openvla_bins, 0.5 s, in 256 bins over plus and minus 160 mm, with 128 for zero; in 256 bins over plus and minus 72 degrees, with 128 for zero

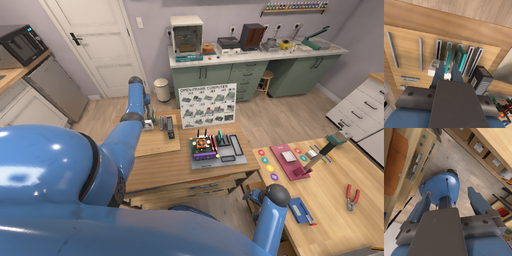R 317 384 649, 0 62 79, 82 45 -36, 94. L -330 -127 928, 0 62 79, 99 -13 11, 20. Base. Head 20 52. Camera 1644, 0 -61 -79

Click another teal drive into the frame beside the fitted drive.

128 128 128 128 128 128 255 127 134 135 128 127 127 54 128 128 128 128 128
